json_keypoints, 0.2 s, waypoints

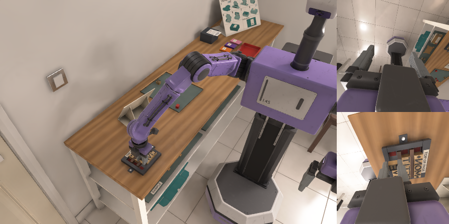R 547 -433 71, 0 0 -100, -1 -100 0, 24. L 574 191 469, 0 0 -100, 0 -100 0, 94. Base. Camera 1018 36 1033, -58 -40 -71, -57 82 0
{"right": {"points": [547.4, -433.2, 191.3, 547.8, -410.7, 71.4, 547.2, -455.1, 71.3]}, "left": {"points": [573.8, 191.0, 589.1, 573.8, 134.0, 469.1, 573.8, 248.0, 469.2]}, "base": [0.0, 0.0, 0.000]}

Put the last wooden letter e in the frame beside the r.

{"right": {"points": [546.5, -433.8, 187.9, 547.0, -414.4, 67.9, 546.4, -452.9, 67.9]}, "left": {"points": [573.2, 191.3, 589.2, 573.2, 134.3, 469.2, 573.3, 248.3, 469.3]}}
